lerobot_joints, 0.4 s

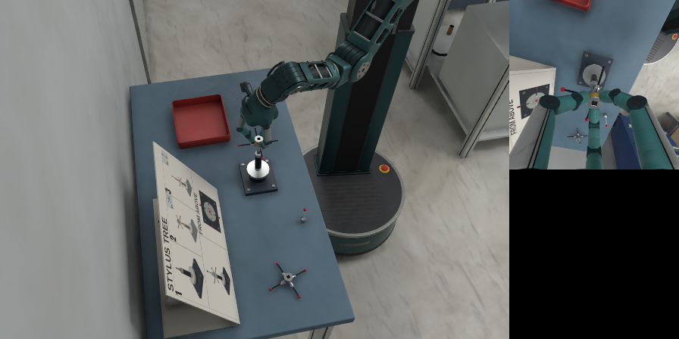R joints 51 35 83 -28 -89 -141, 368 -437 190, 0 0 -100, 13 99 0, 19, tips 0 -17 151, 15 9 151, -16 9 152. Torso joints 811. Base. Camera 1252 -513 1254, -59 4 -81, 6 100 1
{"j1.pos": 51.0, "j2.pos": 35.1, "j3.pos": 83.5, "j4.pos": -27.7, "j5.pos": -88.6, "j6.pos": -140.6, "grip.pos": 13, "thumb_x.pos": 0.0, "thumb_y.pos": -17.2, "thumb_z.pos": 151.3, "index_x.pos": 15.3, "index_y.pos": 8.8, "index_z.pos": 151.5, "middle_x.pos": -15.7, "middle_y.pos": 9.1, "middle_z.pos": 151.6, "t1.pos": 811.2, "forward.pos": 0.0, "left.pos": 0.0, "turn_left.pos": 0.0}

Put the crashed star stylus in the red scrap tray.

{"j1.pos": 56.9, "j2.pos": 38.5, "j3.pos": 90.0, "j4.pos": -25.5, "j5.pos": -95.6, "j6.pos": -148.4, "grip.pos": 2, "thumb_x.pos": 0.0, "thumb_y.pos": -3.7, "thumb_z.pos": 144.8, "index_x.pos": -1.2, "index_y.pos": -1.2, "index_z.pos": 140.9, "middle_x.pos": 1.9, "middle_y.pos": -2.0, "middle_z.pos": 140.9, "t1.pos": 811.2, "forward.pos": 0.0, "left.pos": 0.0, "turn_left.pos": 0.0}
